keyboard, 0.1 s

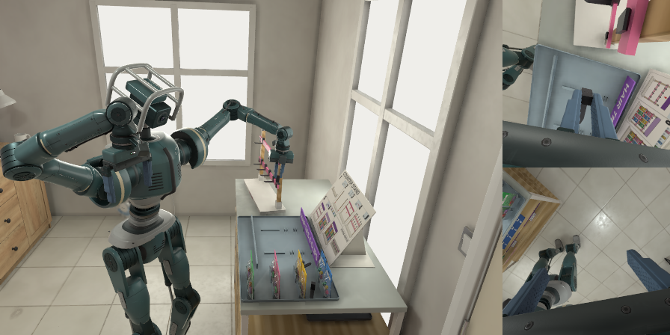R -304 424 844, 0 100 -1, -52 0 -85, 110. L 152 682 1555, -8 100 1, 99 7 10, 15. Base. Camera 933, 1 38 92, 100 -3 0

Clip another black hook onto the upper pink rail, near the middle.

L> a3 r11 w1 e4 l1 x15
